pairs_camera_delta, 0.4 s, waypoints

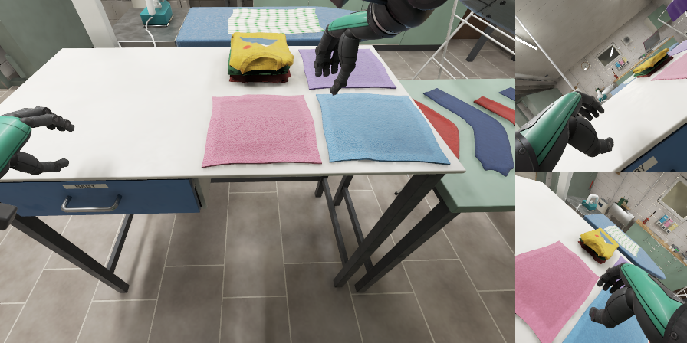R 135 -178 468, -10 60 79, -26 -79 56, 43, tips 15 18 124, 21 76 125, 4 75 126, -13 76 122, -28 78 110. L -359 -49 452, 8 -3 100, -11 99 4, 50, tips 15 -15 124, 21 -80 126, 4 -79 126, -12 -79 121, -28 -81 109. Base. Head 0 42. Camera 1283, 0 -65 -76

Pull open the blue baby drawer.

R: position x=+0 y=+0 z=+0 grip=+1 thumb thumb_x=+0 thumb_y=+0 thumb_z=+0 index index_x=+0 index_y=+0 index_z=+0 middle middle_x=+0 middle_y=+0 middle_z=+0 little little_x=+0 little_y=+0 little_z=+0 | L: position x=-8 y=+53 z=-10 rotation rx=+3.9 ry=-2.1 rz=-3.5 grip=-15 thumb thumb_x=+0 thumb_y=-12 thumb_z=-2 index index_x=+0 index_y=+9 index_z=-1 middle middle_x=+0 middle_y=+6 middle_z=-1 ring ring_x=+0 ring_y=+7 ring_z=+0 little little_x=+0 little_y=+7 little_z=+0 | base forward=+0 left=+0 turn_left=+0.0
